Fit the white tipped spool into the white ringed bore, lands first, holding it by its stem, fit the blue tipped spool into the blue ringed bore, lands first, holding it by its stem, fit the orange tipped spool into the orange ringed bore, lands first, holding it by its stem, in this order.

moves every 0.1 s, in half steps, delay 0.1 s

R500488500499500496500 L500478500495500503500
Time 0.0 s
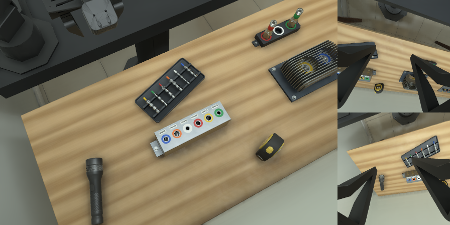C569 R465624345498600501589501545066 L527638389501600502590498545066

R502490500497492495500
R506496503493482495494
R513506504485460495500
R523518506479436494492
R537532506470410497500
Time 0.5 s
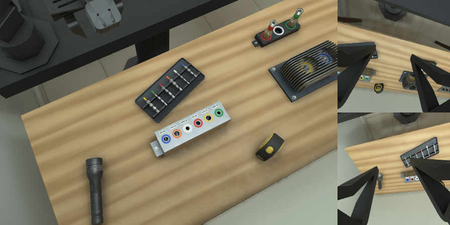C569 R465625345499600499585502552060 L527638389502600502590498545066

R548542504465388500494
R556548503461376504500
R562552504458368507494
R564554507455368513500
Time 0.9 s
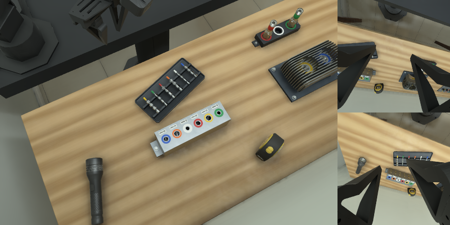C569 R472632345503599483544514589048 L527638389502600502590498545066

R565556509452368518494
R563554511452368522500
R563554509451370526494
R564554507451370528500
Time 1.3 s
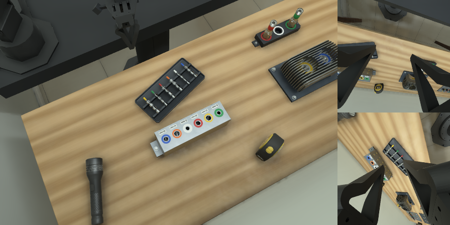C569 R482642347513593466471537589036 L527638389502600502590498545066

R564556505450372532493
R564560507448374534500
R565562509447374536494
R565564509447374538500
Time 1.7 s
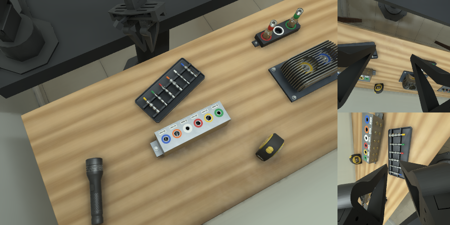C569 R491652347525586456416543535023 L527638389502600502590498545066

R565568509447376540500
R562574506449384538500
R560582504453398537500
R548578504465424529500
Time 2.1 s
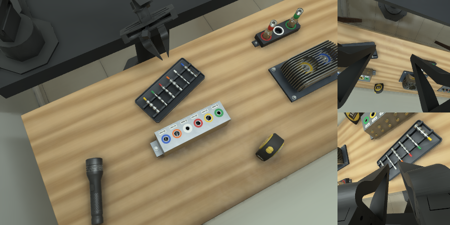C569 R501664348538580454410521462017 L527638389502600502590498545066

R532566503479454519500
R517546505
R510526504
hold
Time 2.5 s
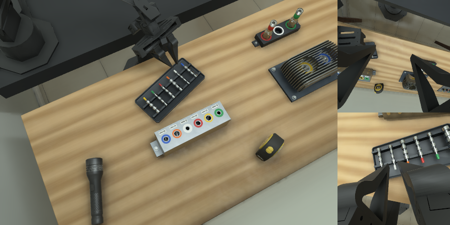C569 R506676349542579455426501433017 L527638389502600502590498545066

R506500503
hold
hold
hold
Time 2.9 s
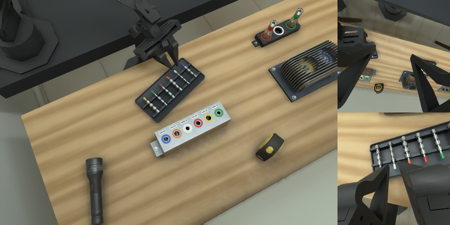C569 R506678349542579455426500432017 L527638389502600502590498545066

R506500503
R508510501498500498500
R510520502
R508524501498500498500
R508520501
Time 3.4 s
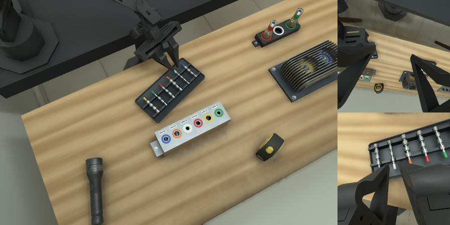C569 R507681348541579455426500433017 L527638389501600502590498545066

R508514503
R506506503
R506500503
hold
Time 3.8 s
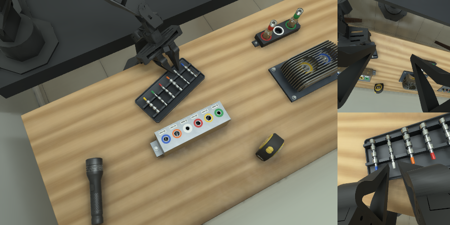C569 R507684348541579454426500433017 L527638389501600502590498545066

R506494503498500498500
hold
hold
R506490503498498498483
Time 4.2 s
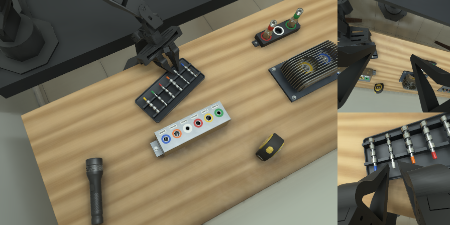C569 R507685348541579454426500433017 L527638389501600502590498545066

R506490503
hold
hold
hold
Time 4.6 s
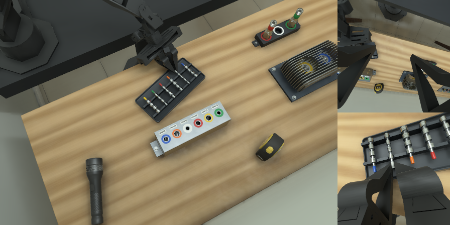C569 R507685348541579454426499433003 L527638389501600502590498545066

R506492503501500496500
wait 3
R506466499499500492500
R508438491498502486500
R514398476503514472500
R522362455508530455500
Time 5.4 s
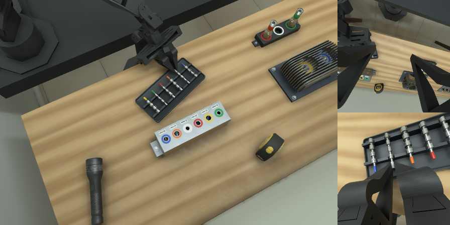C569 R507684348542578454426501433003 L527638389501600502590498545066

R524352431522558439500
R524356417535584425500 L500480500
R523378413546600420500
R520400418552606419500
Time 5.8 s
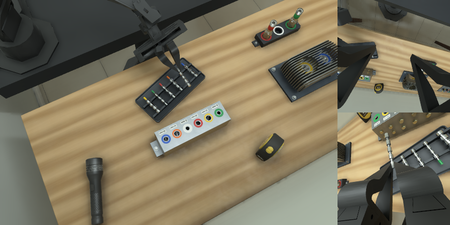C569 R510668339548572449413532463003 L527638389501600502590498545066

R519414422552606417500
R517422424553606414500
R517430424553606414500
R515436423553604414500
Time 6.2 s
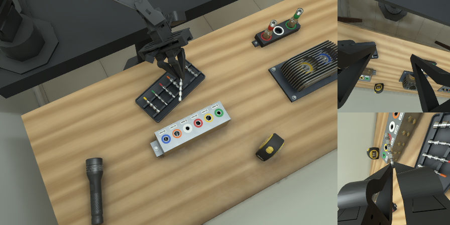C569 R512658328545568442434569529003 L527638389501600502590498545066

R515440421553604412500
R515444421551604411500
R515450423550604409500
R512454425550604409500
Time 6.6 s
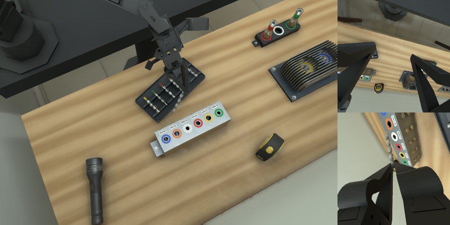C569 R513652315540566436509566574003 L527638389501600502590498545066

R514456427548602407500
R514460427546600408500
R513468431541594414500
R510480439535584425500
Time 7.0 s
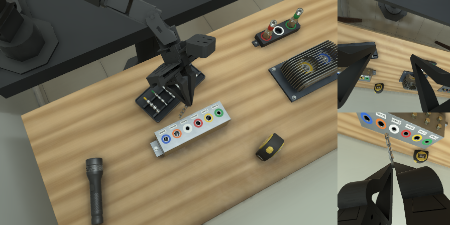C569 R515649306535566433568531566003 L527638389501600502590498545066

R504502454523560447500
R499520469513536470500
R499518482
R500508488
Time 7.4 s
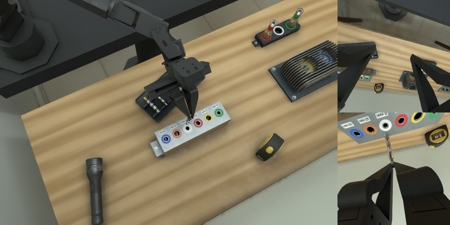C569 R515653300530567432591501542004 L527638389501600502590498545066

R499498492499502496500
hold
hold
hold
R499492494497502493500
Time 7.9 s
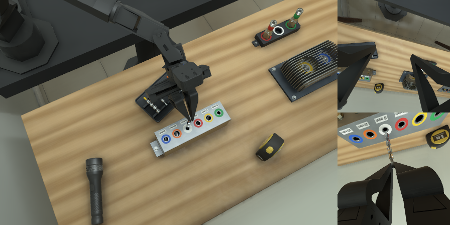C569 R515655300530567432591500541004 L527638389501600502590498545066

R501498494495504493500
R501502494
R501502496495502495500
R500500498
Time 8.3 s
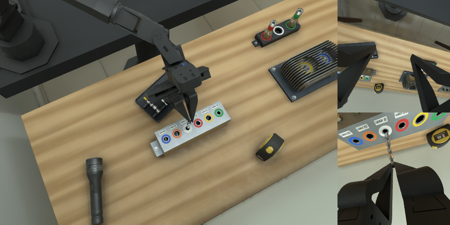C569 R515657299530566431592499539004 L527638389501600502590498545066

R502498500
R502494500
hold
hold
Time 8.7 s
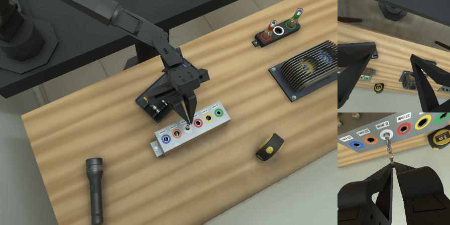C569 R515658299530565430592499539004 L527638389501600502590498545066

hold
R504492501
R504496503
R504500503498498498500
R504502503
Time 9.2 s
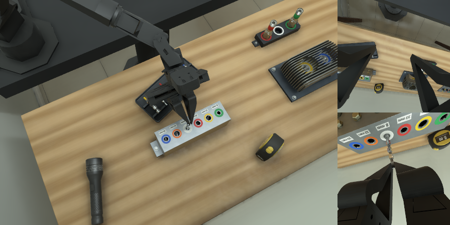C569 R515659299530565430592499539004 L527638389501600502590498545066

R502506502
R500510502
R500516502
R499520504500500498500
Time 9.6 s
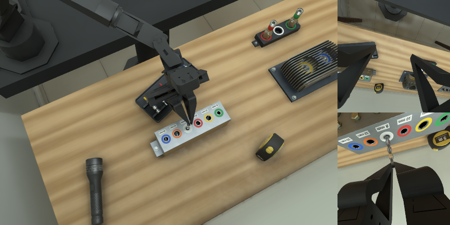C569 R515660299531564430592499540004 L527638389501600502590498545066

R499522504
R502518502
R501518504
hold
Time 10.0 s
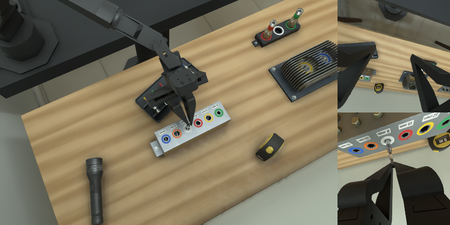C569 R515663299531564430592498540004 L527638389501600502590498545066

hold
hold
R501506504
R501512504
R501518504
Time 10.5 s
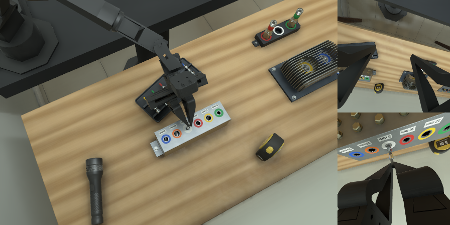C569 R515664299531564430592499540004 L527638389501600502590498545066

R499518504
R500516502
R500518502
R500520502
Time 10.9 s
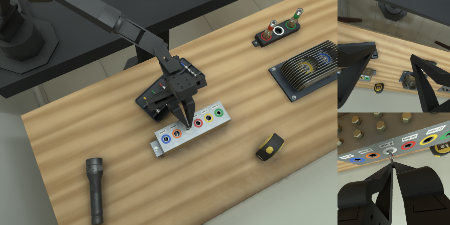C569 R515666298531564430592498540004 L527638389501600502590498545066

R500520500500502500500
hold
hold
hold
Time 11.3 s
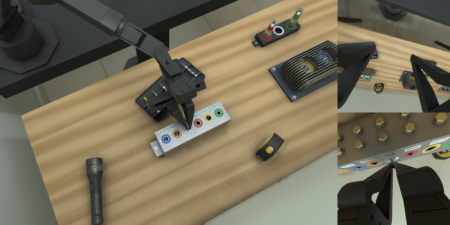C569 R515670298531564430592499539004 L527638389501600502590498545066

R502490500500502498513
R502484498
hold
R504480499500502498500
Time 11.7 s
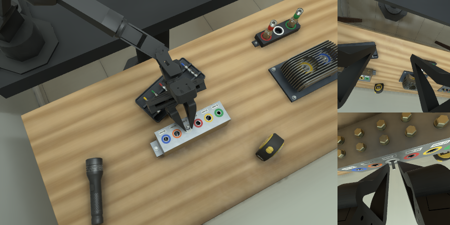C569 R514671299530565430592499539017 L527638389501600502590498545066

hold
hold
hold
hold
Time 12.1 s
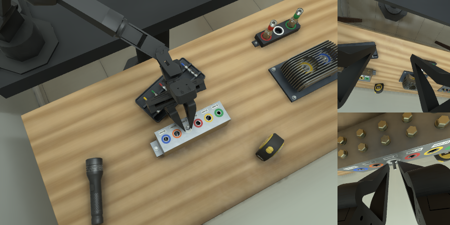C569 R514671299529566430593499538017 L527638389501600502590498545066

R510450502495498491500
R510422512492494488500
R511402534488480500500
R510390560479460515500
R508406584471434542500
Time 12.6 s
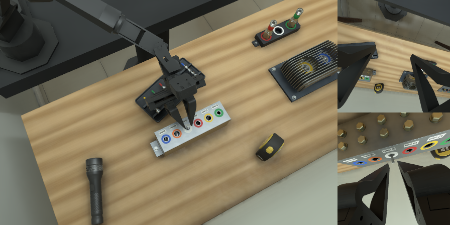C569 R514666300531564430591502542017 L527638389501600502590498545066

R506428598463414563500
R502448600457402578500
R500460595454400582500
R502468587452398581500
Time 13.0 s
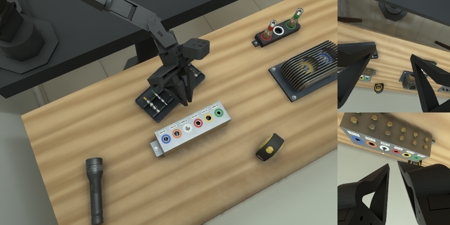C569 R514661314538565434553543573017 L527638389501600502590498545066

R502472584450398579500
R503476582449396577500
R502478584449396575500
R502482585449394575500
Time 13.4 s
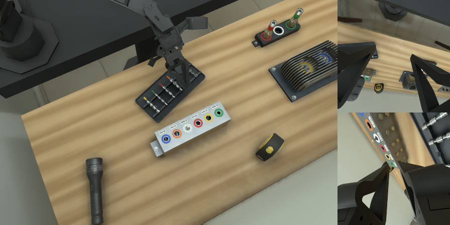C569 R514662327542568440479571567017 L527638389501600502590498545066

R502486585447392572500
R500492583448392570500
R499496579448390568500
R499510579448390570500
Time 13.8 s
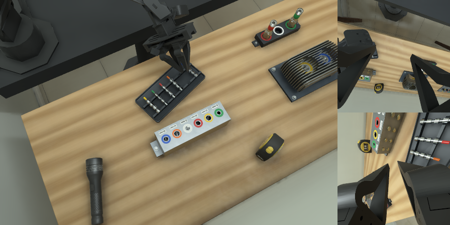C569 R514665340544572447421559515017 L527638389501600502590498545066

R499522577450390569500
R500532573453396563500
R501540565460410556500
R500546547473438540500
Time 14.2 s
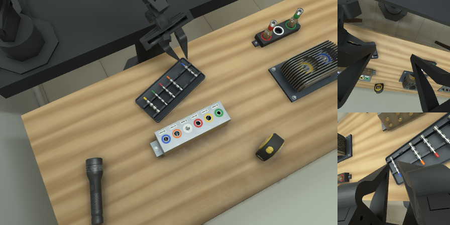C569 R513670351545576453415519450017 L527638389501600502590498545066

R504544527484466524500
R504532513
R505520505
hold
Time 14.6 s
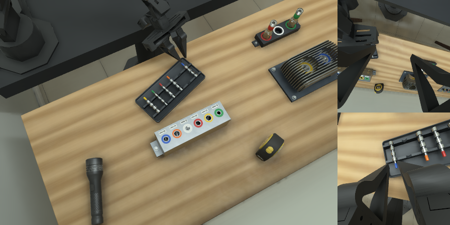C569 R513679355542579455426501433017 L527638389501600502590498545066

hold
hold
hold
R510490500498498498500
R515492494496500497500
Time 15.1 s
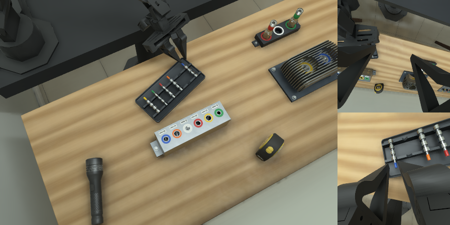C569 R513680355542579455426501433017 L527638389501600502590498545066

R517496493494498497500
R519498493494498497500
R517500495494498497500
R515498496
